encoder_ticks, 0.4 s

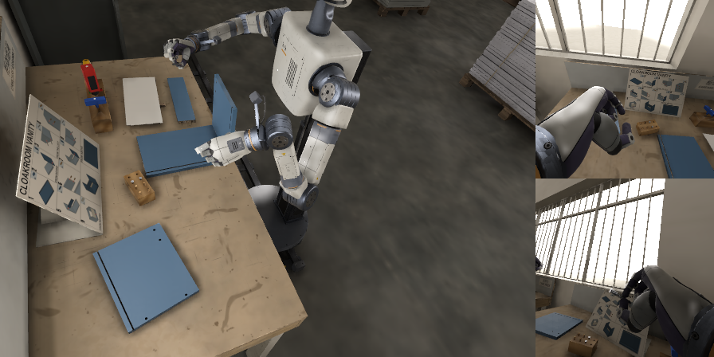R joints -10 64 -3 128 -9 7 97, 483 -197 1186, 48 77 -43, 61 7 79, 0, tips 18 36 106, 20 52 107, 7 45 63, -10 43 56, -22 41 51. L joints 21 23 16 136 46 -97 51, 495 240 1204, 32 -63 -71, -94 -32 -13, 8, tips 18 -30 106, 18 -64 108, 6 -43 74, -10 -40 66, -22 -39 60. Torso joints 810. Base. Camera 702 871 1888, -37 -53 -76, -90 39 16
1935,2777,2017,3503,1948,2125,3154,0,18,36,106,20,52,107,7,45,63,-10,43,56,-22,41,51,2289,2309,2229,3590,2572,942,2624,8,18,-30,106,18,-64,108,6,-43,74,-10,-40,66,-22,-39,60,810,0,0,2048

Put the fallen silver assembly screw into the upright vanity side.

2302,2874,1697,3507,2045,1962,3218,0,18,40,104,21,46,103,7,45,63,-10,43,56,-21,41,51,2343,2276,2168,3606,2563,956,2652,8,18,-30,106,17,-64,108,6,-43,74,-10,-40,66,-21,-39,60,810,0,0,2048
